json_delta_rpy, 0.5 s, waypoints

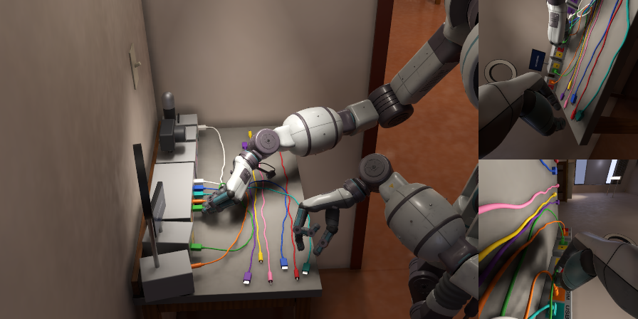R 719 61 41, 80 27 -53, -24 96 14, 0, tips 23 46 153, 25 68 154, 9 55 83. L 405 213 78, 16 62 -76, -99 8 -14, 9, tips 21 -37 153, 23 -79 155, 9 -55 93. Base. Camera 327 1274 1084, 19 -80 -57, -98 -21 -4

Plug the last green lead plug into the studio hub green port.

{"right": {"rotation": {"roll": 0.0, "pitch": 0.0, "yaw": -0.1}, "grip": 0.06, "thumb": {"thumb_x": -1.8, "thumb_y": -7.8, "thumb_z": 0.8}, "index": {"index_x": -1.1, "index_y": 9.6, "index_z": 0.7}, "middle": {"middle_x": -1.0, "middle_y": -0.3, "middle_z": 9.5}}, "left": {"position": {"x": 4.9, "y": 1.0, "z": -35.0}, "rotation": {"roll": 12.5, "pitch": -0.8, "yaw": 2.5}, "grip": 0.05, "thumb": {"thumb_x": 0.1, "thumb_y": -2.0, "thumb_z": -0.5}, "index": {"index_x": 0.5, "index_y": 2.3, "index_z": -0.1}, "middle": {"middle_x": 0.0, "middle_y": 0.0, "middle_z": 0.1}}, "base": {"forward": 0.2, "left": 0.0, "turn_left": 0.0}}
